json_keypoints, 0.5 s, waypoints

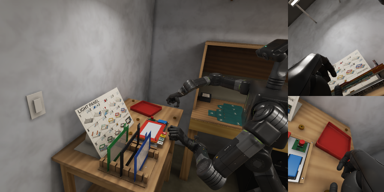R 525 -161 120, 1 0 -100, 97 -25 1, 18, tips 17 24 107, 17 70 107, 6 43 74, -10 41 66, -22 39 59. L 467 88 42, 96 10 -27, -26 -9 -96, 12, tips 18 -25 106, 18 -62 108, 6 -44 74, -10 -40 66, -21 -39 58. Base. Camera 217 967 656, 41 -83 -37, -88 -47 6
{"right": {"points": [524.1, -160.4, 240.3, 506.5, -156.0, 120.2, 543.0, -165.5, 120.4], "thumb": [16.9, 23.8, 106.7], "index": [16.9, 69.9, 107.4], "middle": [6.5, 43.3, 73.7], "ring": [-9.7, 40.6, 65.9], "little": [-21.6, 39.4, 59.3]}, "left": {"points": [351.8, 75.8, 74.2, 462.6, 86.6, 26.4, 471.0, 89.4, 57.7], "thumb": [17.9, -25.3, 105.7], "index": [18.2, -62.1, 108.1], "middle": [6.3, -43.6, 73.9], "ring": [-9.7, -40.1, 65.6], "little": [-21.4, -39.3, 58.5]}, "base": [0.0, 0.0, 0.000]}

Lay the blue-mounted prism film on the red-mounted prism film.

{"right": {"points": [524.3, -159.8, 240.2, 506.5, -155.5, 120.1, 543.4, -165.1, 120.3], "thumb": [17.1, 24.0, 106.7], "index": [16.5, 69.9, 107.3], "middle": [6.5, 43.8, 73.4], "ring": [-9.7, 40.6, 65.3], "little": [-21.4, 39.4, 59.3]}, "left": {"points": [382.5, 157.4, 190.5, 468.4, 165.8, 106.0, 485.3, 168.9, 128.1], "thumb": [17.7, -30.0, 106.6], "index": [18.2, -60.9, 107.1], "middle": [6.3, -43.7, 74.1], "little": [-20.6, -39.3, 58.7]}, "base": [0.1, -0.2, 0.001]}
